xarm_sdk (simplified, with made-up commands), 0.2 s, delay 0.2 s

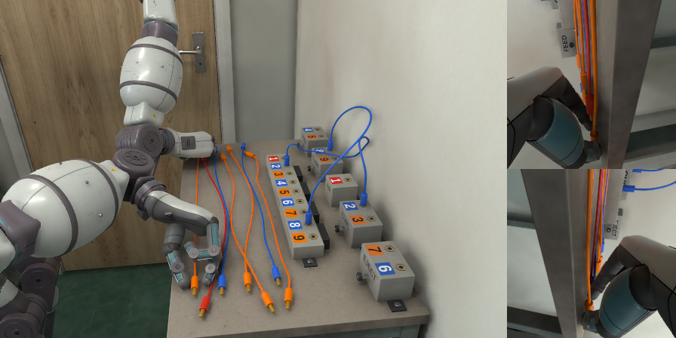R 533 -437 853, -5 -88 -46, 99 -10 8, 7, tips 19 39 153, 23 79 155, 8 54 93. L 583 85 853, 13 87 -47, -99 11 -8, 6, tips 19 -40 153, 23 -78 156, 9 -54 93. Camera 537 -1015 1372, 16 87 -47, 98 -19 -2
right.set_servo_cartesian([533.2, -437.0, 852.9, 169.8, 61.9, 75.5])
right.set_gripper_position(50)
right.move_thumb(18.8, 39.0, 153.1)
right.move_index(23.2, 78.7, 155.3)
right.move_middle(8.3, 54.2, 92.7)
left.set_servo_cartesian([582.7, 85.0, 853.1, -170.2, 61.7, -87.6])
left.set_gripper_position(46)
left.move_thumb(19.0, -39.6, 153.2)
left.move_index(23.2, -78.3, 155.7)
left.move_middle(9.0, -54.5, 93.1)

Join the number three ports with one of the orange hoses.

right.set_servo_cartesian([534.0, -438.3, 849.8, 170.0, 61.7, 75.6])
right.set_gripper_position(0)
right.move_thumb(20.9, 47.4, 152.8)
right.move_index(24.3, 67.6, 155.0)
right.move_middle(8.0, 54.4, 92.5)
left.set_servo_cartesian([582.9, 86.0, 850.0, -170.3, 61.5, -87.7])
left.set_gripper_position(0)
left.move_thumb(21.0, -47.7, 153.7)
left.move_index(24.2, -66.6, 155.4)
left.move_middle(9.0, -54.6, 92.6)
